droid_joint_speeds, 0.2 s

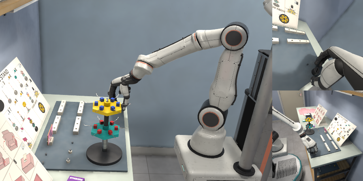R joints 28 -9 133 -44 29 46, 466 -253 42, 1 -1 -100, 62 -78 1, 51, tips 21 30 177, 34 102 178, 9 103 178, -14 57 94, -30 55 84. Torso joints 334. Base. Camera 543 1111 721, -11 -91 -40, -99 8 9

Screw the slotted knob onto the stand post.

[-0.01, 0.02, 0.01, -0.04, -0.03, 0.06, 0.63, 0.000, 0.000, 0.000, 0.000, 0.000, 0.000, 0.000, 0.000, 0.000, 0.000, 0.000, 0.000, 0.000, 0.000, 0.000, 0.000, 0.000, 0.000, 0.00]
